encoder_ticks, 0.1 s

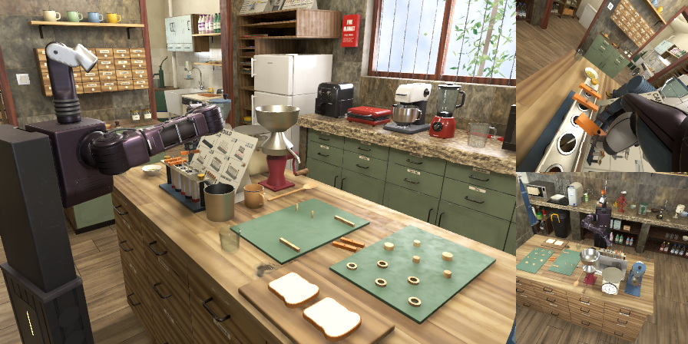R joints 101 20 -101 81 102 -48 -1, 560 60 1122, 0 0 -100, 50 87 0, 10, tips 12 27 104, 20 49 106, 5 49 105, -9 36 47, -18 35 43. Torso joints 754. Base. Camera -460 -1027 1537, 77 55 -33, 58 -81 -1
3201,2271,898,2966,3213,1504,2037,10,12,27,104,20,49,106,5,49,105,-9,36,47,-18,35,43,754,0,0,2048

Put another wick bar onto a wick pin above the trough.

3141,2189,954,2857,3271,1466,1854,0,13,38,101,19,43,104,5,43,103,-8,35,47,-18,35,42,755,0,0,2048
